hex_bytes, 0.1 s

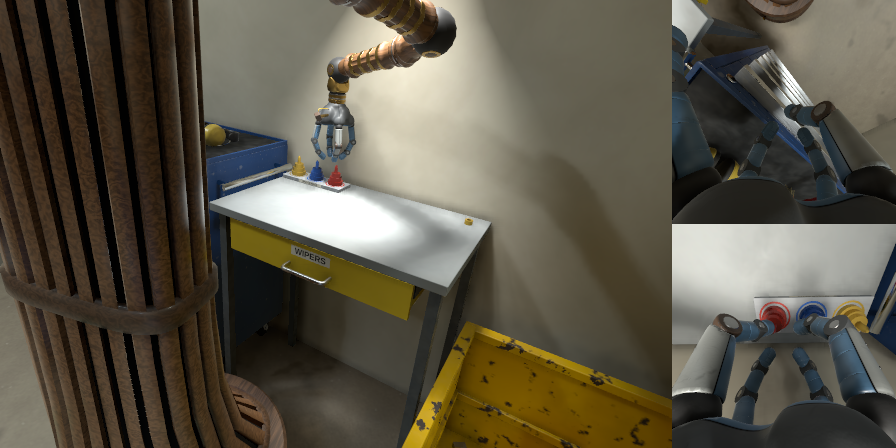R 17 361 1399, 0 100 0, -22 0 97, 46, tips 0 -33 179, 33 0 179, 0 33 179, -33 0 179. L -556 309 1241, 0 100 0, -43 0 -90, 20, tips 0 14 179, 140 0 161, 0 -26 179, -45 0 179. Base. Camera 1342, 3 41 91, 100 -8 0

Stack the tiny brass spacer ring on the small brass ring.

75D763805800800800C3F800800800800800800800800800800800800800800800800800800E56800800800800800800800800800800800800800800800
